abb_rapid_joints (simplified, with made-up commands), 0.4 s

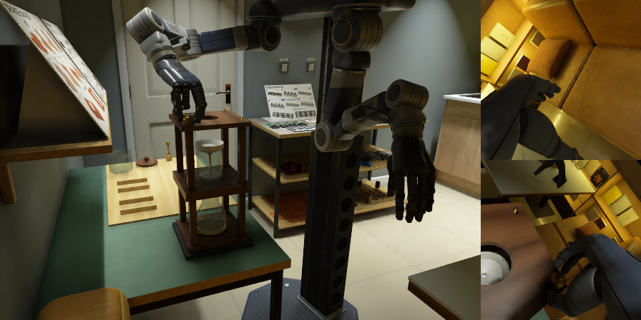R joints -1 85 -75 45 110 -82 -67, 524 99 385, 0 0 -100, -36 93 0, 33, tips 15 22 124, 24 71 125, 7 71 125, -10 40 66, -21 39 59. L joints 87 -6 -10 123 17 -84 -28, 223 482 237, 0 0 -100, -70 -72 0, 96, tips 15 12 123, 21 -106 124, 4 -106 125, -13 -107 122, -28 -104 102. Torso joints 766. Base. Camera 853 857 547, -51 -80 -32, -85 53 0
T_ROB_R: MoveAbsJ [-0.9,84.6,-74.9,45.2,109.5,-81.8,-67.0], v10, fine, tool0;
T_ROB_R: g_MoveTo 33.4;
T_ROB_R: Set_thumb [14.8,22.4,124.2];
T_ROB_R: Set_index [24.3,70.7,125.0];
T_ROB_R: Set_middle [6.6,70.8,125.3];
T_ROB_R: Set_ring [-9.8,40.0,65.9];
T_ROB_R: Set_little [-21.1,38.9,59.2];
T_ROB_L: MoveAbsJ [86.8,-6.4,-10.4,123.3,17.0,-84.3,-27.7], v10, fine, tool0;
T_ROB_L: g_MoveTo 96.0;
T_ROB_L: Set_thumb [15.0,12.0,123.1];
T_ROB_L: Set_index [21.1,-105.7,124.2];
T_ROB_L: Set_middle [4.0,-106.2,125.3];
T_ROB_L: Set_ring [-12.6,-106.9,121.5];
T_ROB_L: Set_little [-28.2,-104.4,102.2];
Set_torso [765.8];
Set_base [0.0,0.0,0.0];

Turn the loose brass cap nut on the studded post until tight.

T_ROB_R: MoveAbsJ [-1.4,84.6,-74.8,44.4,109.4,-81.8,-67.2], v10, fine, tool0;
T_ROB_R: g_MoveTo 24.1;
T_ROB_R: Set_thumb [14.8,27.4,124.2];
T_ROB_R: Set_index [23.3,66.7,125.0];
T_ROB_R: Set_middle [6.6,65.8,125.3];
T_ROB_R: Set_ring [-9.8,39.9,65.9];
T_ROB_R: Set_little [-20.9,38.9,59.2];
Set_base [0.1,0.1,0.0];
